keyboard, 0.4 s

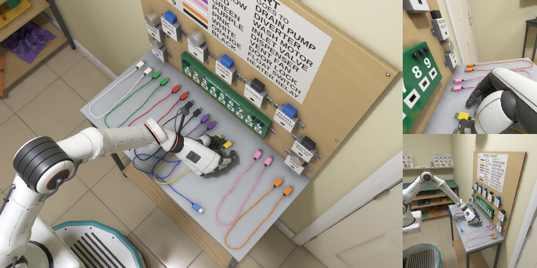R 67 1346 506, 55 71 45, 61 3 -79, 17, tips 21 39 176, 23 93 178, 8 62 105, -14 57 93, -30 55 84. Base. Camera 1368, -1 92 38, 100 1 0

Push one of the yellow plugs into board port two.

> a1 f4 w1 x4 thumb 0 5 0 index 1 -4 0 middle -1 0 0
